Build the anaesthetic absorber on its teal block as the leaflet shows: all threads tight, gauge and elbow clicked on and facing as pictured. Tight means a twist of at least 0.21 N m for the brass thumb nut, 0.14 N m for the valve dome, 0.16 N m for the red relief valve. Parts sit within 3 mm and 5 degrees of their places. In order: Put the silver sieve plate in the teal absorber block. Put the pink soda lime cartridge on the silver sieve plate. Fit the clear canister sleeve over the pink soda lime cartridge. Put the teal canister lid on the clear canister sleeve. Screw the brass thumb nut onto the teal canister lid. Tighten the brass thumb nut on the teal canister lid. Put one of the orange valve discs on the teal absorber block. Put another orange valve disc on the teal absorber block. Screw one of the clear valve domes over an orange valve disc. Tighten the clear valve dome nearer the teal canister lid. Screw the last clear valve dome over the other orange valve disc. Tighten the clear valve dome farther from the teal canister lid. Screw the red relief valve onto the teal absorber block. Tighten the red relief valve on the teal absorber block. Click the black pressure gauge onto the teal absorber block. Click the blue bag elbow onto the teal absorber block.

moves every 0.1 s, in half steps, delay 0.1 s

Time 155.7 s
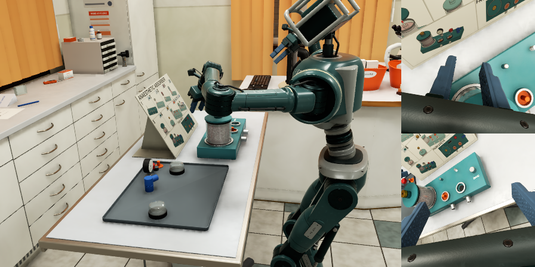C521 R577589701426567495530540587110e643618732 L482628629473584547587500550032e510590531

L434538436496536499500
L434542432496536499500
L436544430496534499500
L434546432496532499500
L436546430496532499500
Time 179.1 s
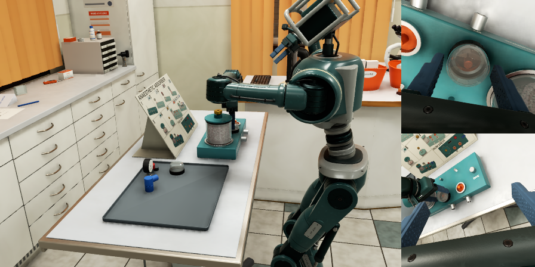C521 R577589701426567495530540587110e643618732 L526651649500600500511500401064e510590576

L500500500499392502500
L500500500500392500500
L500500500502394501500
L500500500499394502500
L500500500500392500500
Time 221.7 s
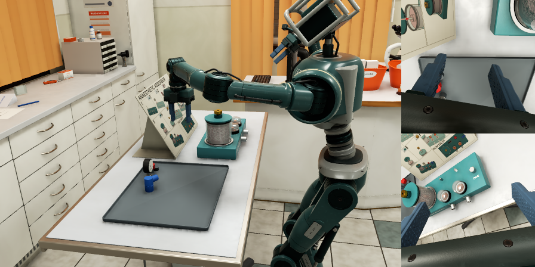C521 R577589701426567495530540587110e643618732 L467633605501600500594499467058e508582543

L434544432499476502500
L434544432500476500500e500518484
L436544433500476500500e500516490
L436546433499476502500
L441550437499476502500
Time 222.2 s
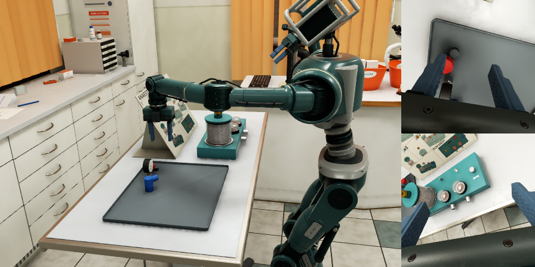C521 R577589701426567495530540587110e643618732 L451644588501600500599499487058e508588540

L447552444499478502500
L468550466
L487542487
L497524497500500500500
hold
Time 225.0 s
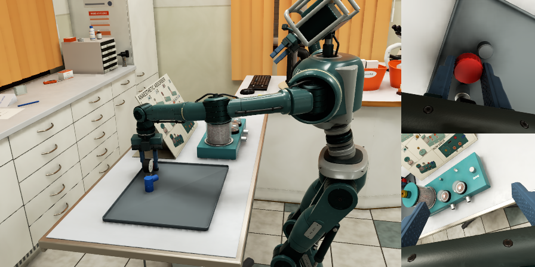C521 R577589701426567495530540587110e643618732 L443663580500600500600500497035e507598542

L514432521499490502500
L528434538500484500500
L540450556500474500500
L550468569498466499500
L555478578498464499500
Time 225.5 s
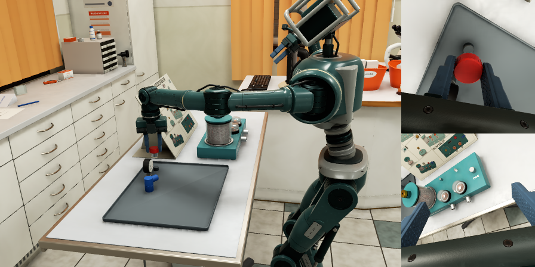C521 R577589701426567495530540587110e643618732 L452648592499600500599501516035e508590542

L557482579500464500500
L557482579500464500500e500484526
L560484582500464500500e498478537
L562488586500464500500e499484543
L562490586500464500500
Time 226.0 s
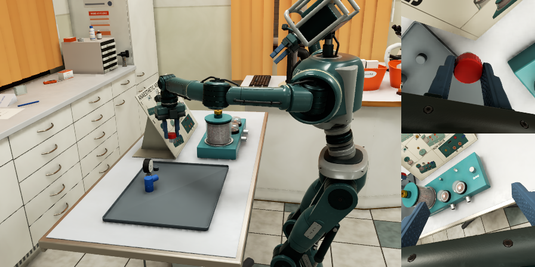C521 R577589701426567495530540587110e643617732 L468643614499600500587501549035e507585550

L562492586501466498500
L562494586500468500500
L557496579500466500500
L551498570500464500500
L548500567502464501500
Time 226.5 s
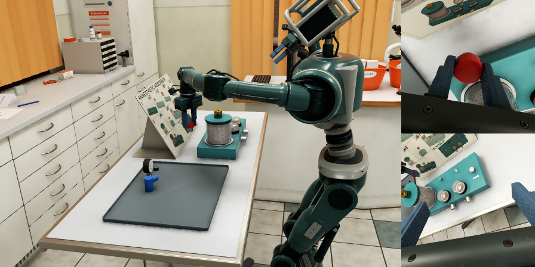C521 R577589701426567495530540587110e643618732 L483642635500600499570500572035e508584566

L550500569502464501500
L551500570500464500500
L552502573500462500500
L553506574500462500500
L555506575500464500500
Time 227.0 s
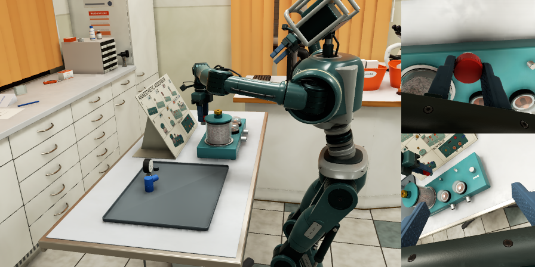C521 R577589701426567495530539587110e643618732 L497643654500600500540500591035e513584583

L555506575500466500500
L553506571500466500500
L542506557500474500500
L530504540500482500500
L515502520502490501500
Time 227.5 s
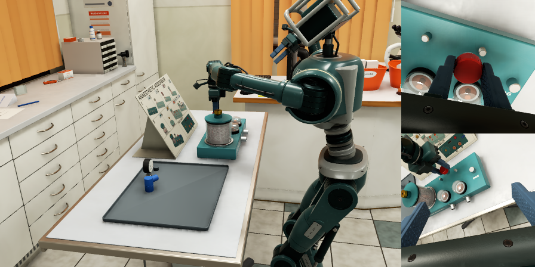C521 R577589701426567495530539587110e643618732 L511644673500600499511501599035e522586599

hold
hold
hold
L491502505
L481506511
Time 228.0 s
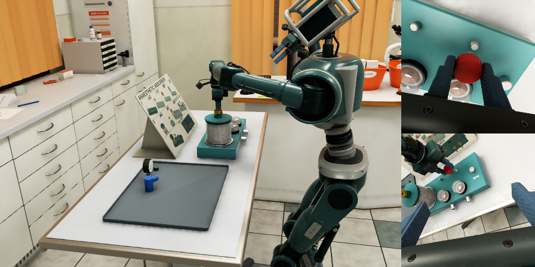C521 R577589701426567495530540587110e643618732 L511645674500600500510500600035e523586600

L482508509
L489508507
L495510503500500500500
L500514500
L500516500
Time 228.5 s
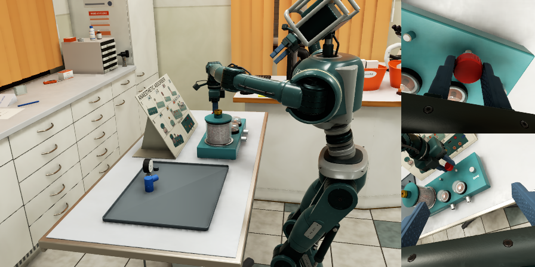C521 R577589701426567495530540587110e643618732 L508647676500600500510500600035e524588602

L500516500
L500516500
L500516500
hold
hold
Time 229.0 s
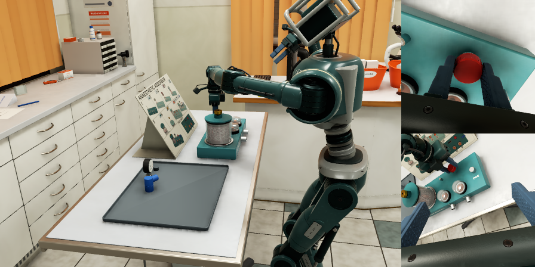C521 R577589701426567495530540587110e643618732 L508651676500600500510500600035e524590602

hold
L498502499500516500500
L498502499500538500500
L498502499500566500500
L500502500500588500500
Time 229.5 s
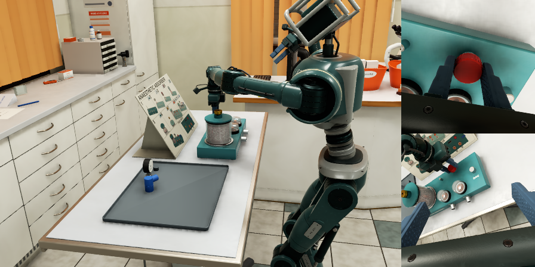C521 R577589701426567495530540587110e643618732 L508651676500600500537500593035e524591602

L500502500500598500500
L498502499500600500500
L498502499501602498500
L498502499501602498500
L498502499501602498500
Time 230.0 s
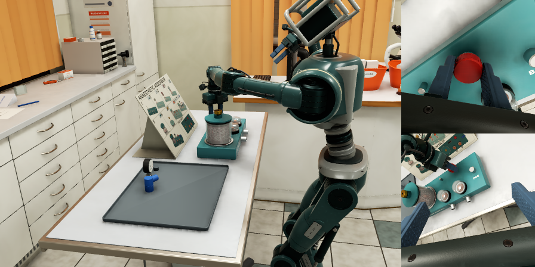C521 R577589701426567495530540587110e643618732 L508651676499600500594501533035e524591602

L500502500501600498500
L500502500500600497500
L500502500500602497500
L498502499500602497500
L498502499500600497500
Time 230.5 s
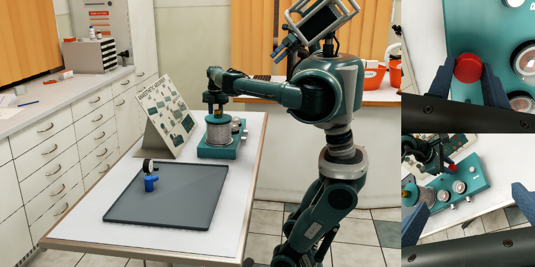C521 R577589701426567495530540587110e643618732 L508651676498600500581501442035e524592602

L498502499500600497500
L498502499500600497500
L500500500500602497500
L500500500500602497500
L500500500500600497500
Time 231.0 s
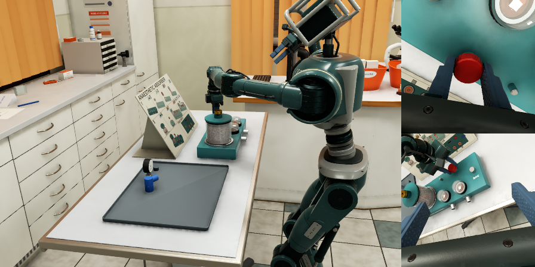C521 R577589701426567495530540587110e643618732 L508651676499600501490501401035e523593601

L498500499498600499500
L498500499498602499500
L498500499498594499500
L500500500498558499500
L500500500498520499500
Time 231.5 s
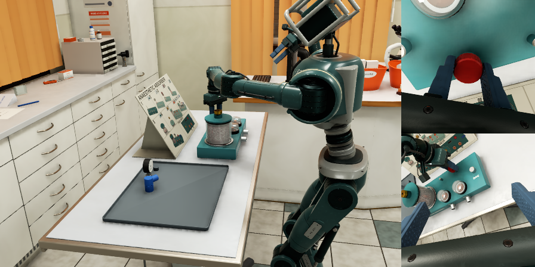C521 R577589701426567495530540587110e643618732 L508651676499600501420500440035e523594602

hold
hold
L498500499498500499510
hold
hold
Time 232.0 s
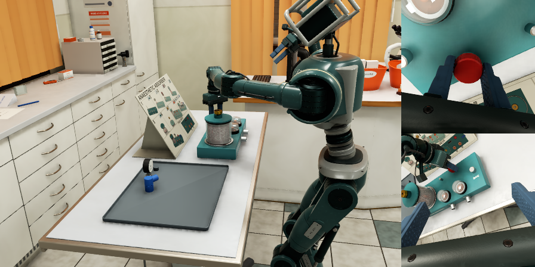C521 R577589701426567495530540587110e643618732 L508651675500600501420500441045e524594602

hold
L502500501500476500500
L502500501500434500500
L500500500499406502500
L500500500499398502500
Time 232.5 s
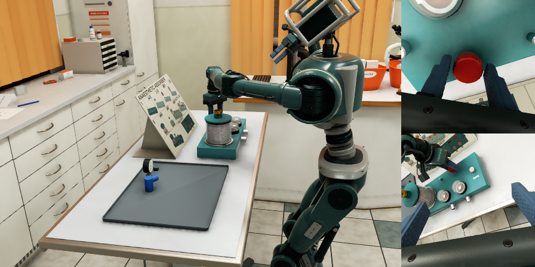C521 R577589701426567495530540587110e643618732 L508651676500600500443500418045e524593602

L500500500500398500500
L500500500500398500500
L498500499499396502500
L500500500499396502500
L500500500500396500500
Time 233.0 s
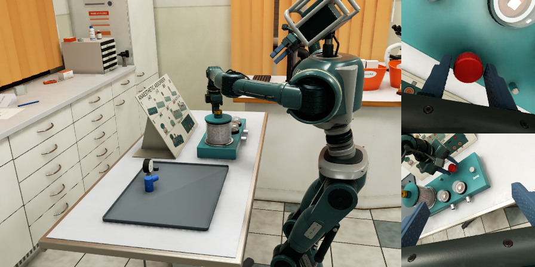C521 R577589701426567495530540587110e643618732 L508651675499600500536500407045e524593602

L500500500500396500500
L500500500499396502500
L500500500499396502500
L500500500500398500500
L500500500500398500500e501488498
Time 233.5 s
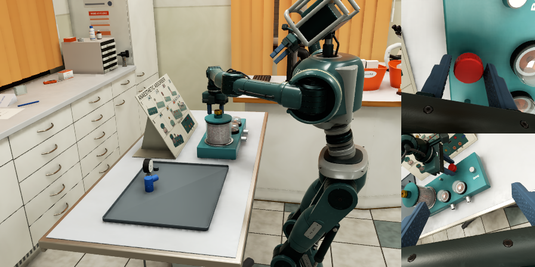C521 R577589701426567495530540587110e643618732 L508651676500600500599500488045e524592602

L500500500499396502500
L502500501499396502500
L502500501500396500500
L500500500500396500500
L498500499499396502500
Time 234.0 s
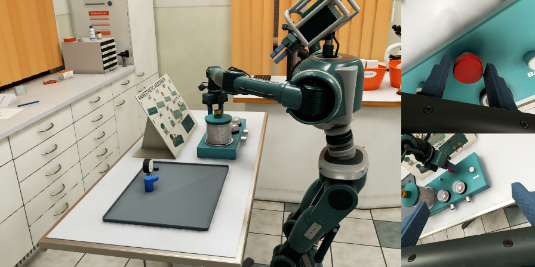C521 R577589701426567495530540587110e643617732 L508651676500600500565500576045e524590603

L500500500499396502500
L500500500500398500500
L500500500500398500500
L500500500499396502500
L500500500499396502500
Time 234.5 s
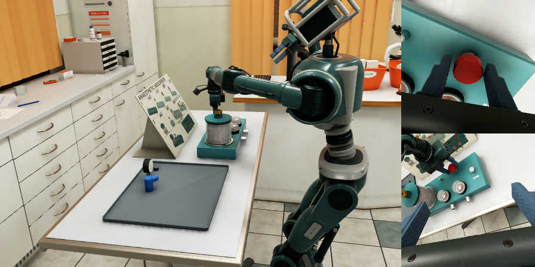C521 R577589701426567495530540587110e643617732 L508652675500600500482500598045e525589603

L500500500500396500500
L500500500500396500500
L500500500498396499500
L500500500498398499500
L500500500499420502500
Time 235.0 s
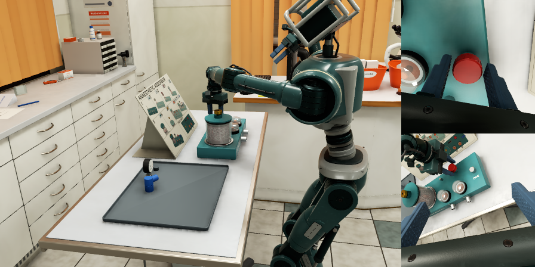C521 R577589701426567495530540587110e643617732 L508651676500600500408500539045e525588603

L500500500499462502500
hold
hold
L500500500500500500460
L500500500500500500460
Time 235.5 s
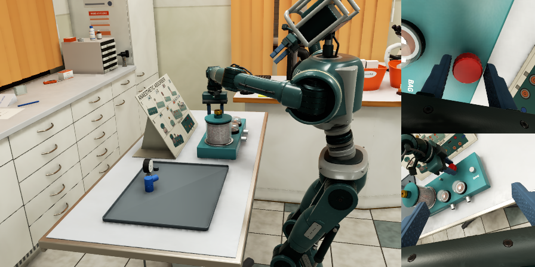C521 R577589701426567495530540587110e643617732 L508652676500600500401500514045e525588603

L500500500500500500460
hold
hold
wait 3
L498500499501544498500
L498500499501588498500
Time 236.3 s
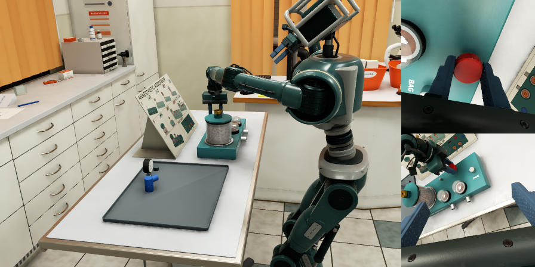C521 R577589701426567495530540587110e643617732 L508652676500600500404500527034e525588603

L498500499501602498500
L500500500501604498500
L498500499501604498500
L498500499501604498500
L498500499501604498500
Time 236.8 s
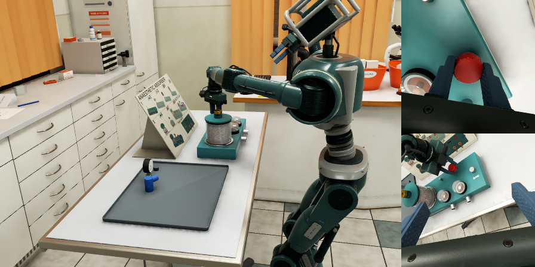C521 R577589701426567495530540587110e643617732 L508652676499600500468500595034e525589603

L498500499500604497500
L498500499500604497500
L498500499500604497500
L498500499500604497500
L498500499500604497500
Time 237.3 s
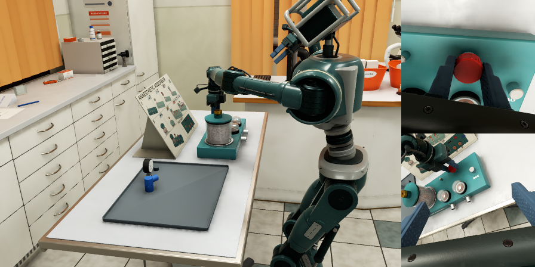C521 R577589701426567495530540587110e643617732 L508652675499600500562501579034e524591602

L498500499500602497500
L498500499501602498500
L500500500501604498500
L500500500500604497500
L500500500500604497500
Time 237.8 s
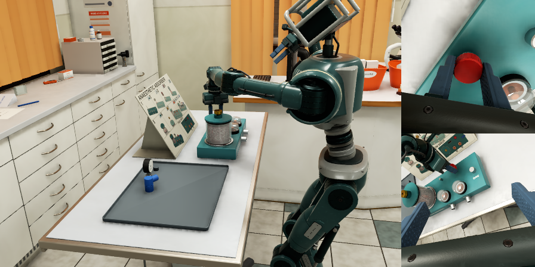C521 R577589701426567495530540587110e643617732 L508652675499600500600501503034e524592602

L500500500500604497500
L500500500500604497500
L500500500500604497500
L500500500500604497500
L500500500500604497500
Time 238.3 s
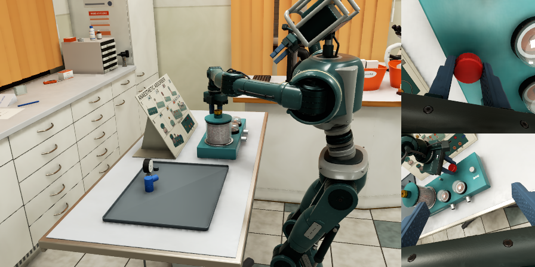C521 R577589701426567495530540587110e643617732 L508652676498600500558501418034e524593602

L500500500500604497500
L500500500500604497500
L500500500498604496500
L500500500500602497500
L500500500498602499500
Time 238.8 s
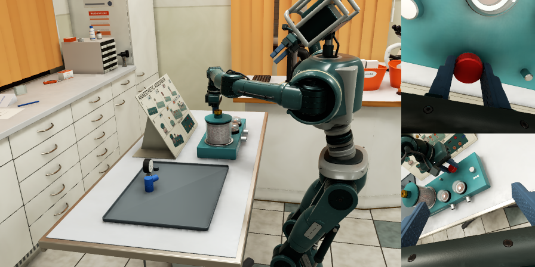C521 R577589701426567495530540587110e643617732 L508652676499600501455501411034e523593602

L500500500498596499500
L500500500498562499500
hold
hold
hold
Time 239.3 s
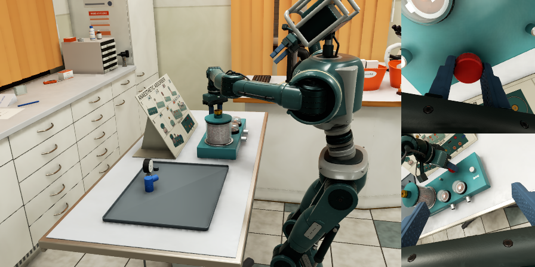C521 R577589701426567495530540587110e643617732 L508652676500600501420500440034e524594602

L498500499500500500510
hold
hold
hold
L502500501498476499500
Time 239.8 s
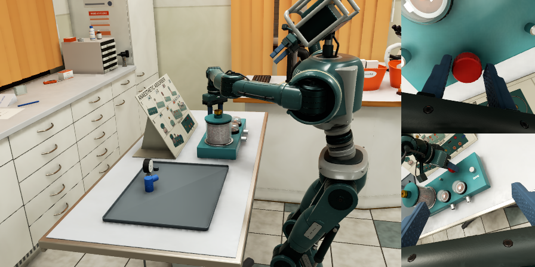C521 R577589701426567495530540587110e643617732 L508652676500600501421500439044e524594602

L502500501498434499500
L500500500500406500500
L500500500499398502500
L500500500499396502500
L500500500500396500500
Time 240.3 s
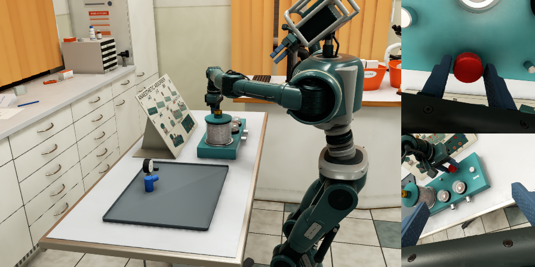C521 R577589701426567495530540587110e643617732 L508652676499600500488500401044e524593602

L500500500500396500500
L500500500499396502500
L500500500499396502500
L500500500500396500500
L500500500500396500500
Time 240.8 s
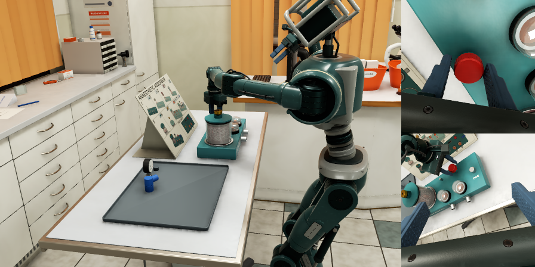C521 R577589701426567495530540587110e643617732 L508652676500600500582500443044e524593602

L500500500499396502500
L501500498499398502500
L501500498500398500500
L500500500500396500500
L500500500499396502500
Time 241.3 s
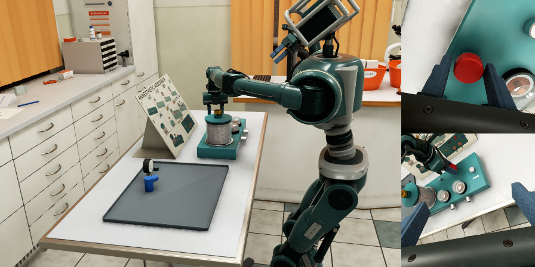C521 R577589701426567495530540587110e643617732 L508652675500600500596500528044e524592602

L500500500499396502500e502490501
L500500500500396500500
L500500500500396500500
L500500500499396502500
L500498500499396502500
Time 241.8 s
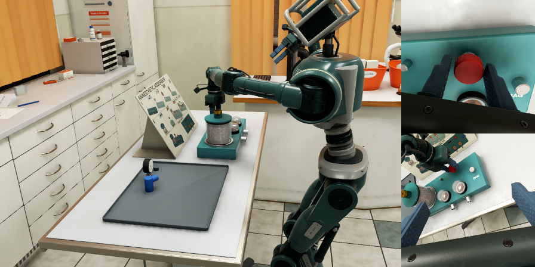C521 R577589701426567495530540587110e643618732 L508652675500600500520500598044e524591602

L502500501500396500500
L500500500500398500500
L500500500499398502500
L500500500499396502500
L500500500500396500500
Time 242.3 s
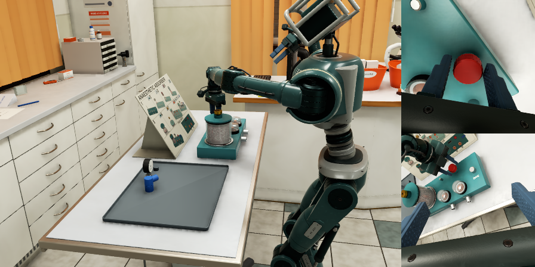C521 R577589701426567495530540587110e643618732 L508652676500600500437500578044e524590602

L500500500500396500500
L500500500498396499500
L500500500500420500500
L500500500500462500500
hold
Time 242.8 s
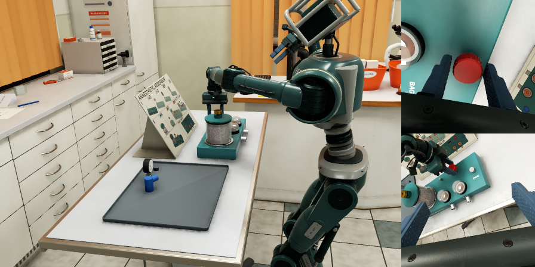C521 R577589701426567495530540587110e643618732 L508652675500600501401500513044e524589602

hold
L500500500500500500460
L500500500500500500460
L500500500500500500460
L500500500500500500464
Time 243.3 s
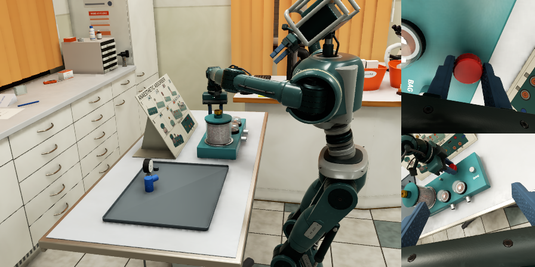C521 R577589701426567495530540587110e643618732 L508652675500600501401500513035e524589602

hold
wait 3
L500500500500544500500
L500500500500588500500
L500500500500602500500
L500500500500604500500
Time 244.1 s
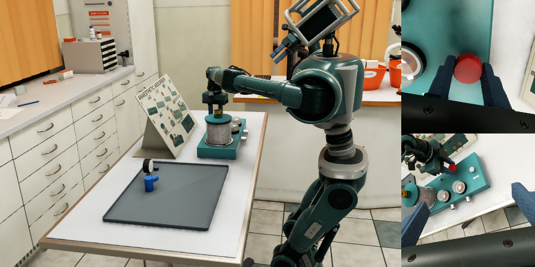C521 R577589701426567495530540587110e643618732 L508652676500600500426500568035e524590603

L500500500501604498500
L500500500501604498500
L500500500501604498500
L500500500501604498500
L500500500501604498500
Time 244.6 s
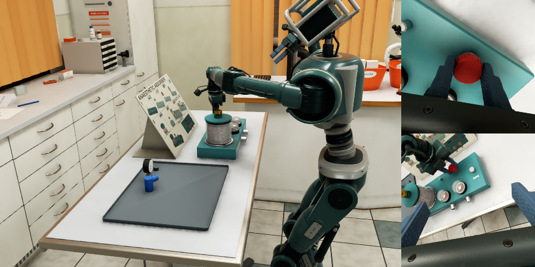C521 R577589701426567495530540587110e643618732 L508652676499600500506500600035e524591603

L500500500501604498500
L500500500500604497500
L500500500500604497500
L500500500501604498500
L500500500501604498500
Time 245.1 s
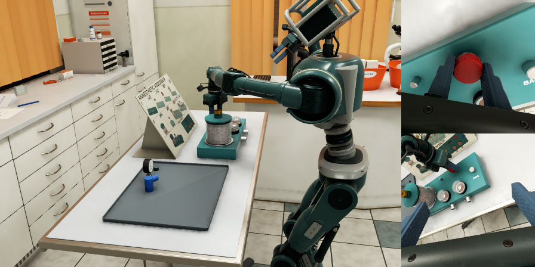C521 R577589701426567495530540587110e643618732 L508652676499600500591501541035e524592602

L498500499500604497500
L498500499500604497500
L498500499500604497500
L498500499500604497500
L498500499500602497500
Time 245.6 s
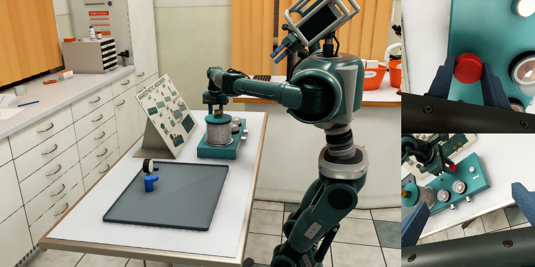C521 R577589701426567495530540587110e643618732 L508652676498600500585502447035e524592602

L498500499498602496500
L498500499498604496500
L498500499500604497500
L498500499500604497500
L498500499500604497500
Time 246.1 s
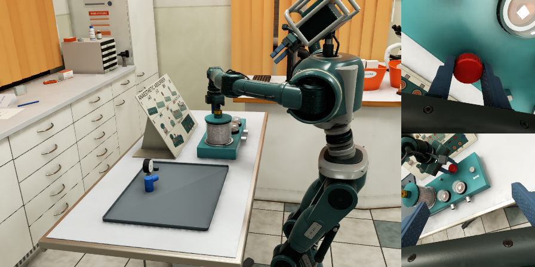C521 R577589701426567495530540587110e643618732 L508652676499600501502501400035e523593601

L498500499498604499500
L498500499498604499500
L498500499498602499500
L498500499498596499500
L498500499498560499500
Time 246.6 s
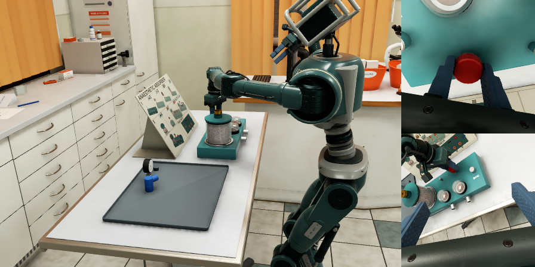C521 R577589701426567495530540587110e643618732 L508652676499600501426500433035e523594602

L500500500498522499500
hold
hold
L498500499498498499510
hold
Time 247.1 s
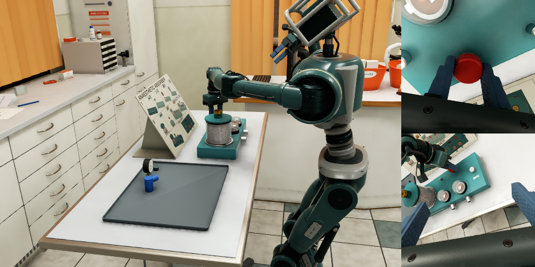C521 R577589701426567495530540587110e643618732 L508652676499600501420500441040e524594602

L500500500
hold
L502500501500492500500
L500500500500456500500
L500500500500418500500
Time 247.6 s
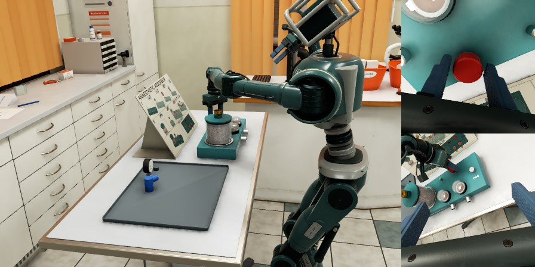C521 R577589701426567495530540587110e643618732 L508652676500600501435500424045e524594602

L500500500499400502500
L500500500499398502500
L500500500500396500500
L500500500500396500500
L500500500499396502500
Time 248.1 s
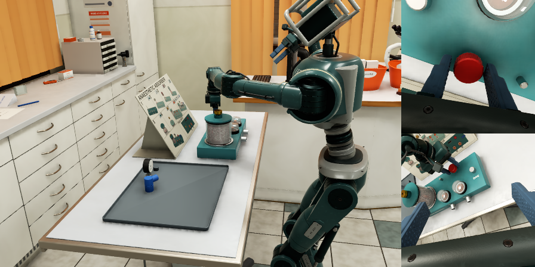C521 R577589701426567495530540587110e643618732 L508652676500600500518501402045e524594602

L500500500499396502500
L500500500500396500500
L500500500500398500500
L500500500500398500500
L500500500499396502500
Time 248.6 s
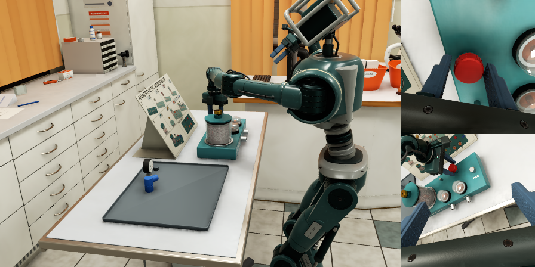C521 R577589701426567495530540587110e643618732 L508652676500600500595500469045e524593602

L500500500499396502500
L500500500500396500500
L500500500500396500500
L500500500499396502500e503488500
L500500500499398502500
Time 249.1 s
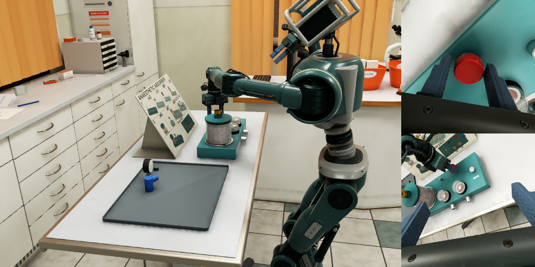C521 R577589701426567495530539587110e643618732 L508652676500600500584500554045e524592603

L500498500500398500500
L500498500500396500500
L500500500499396502500
L502502501499396502500
L500500500500396500500
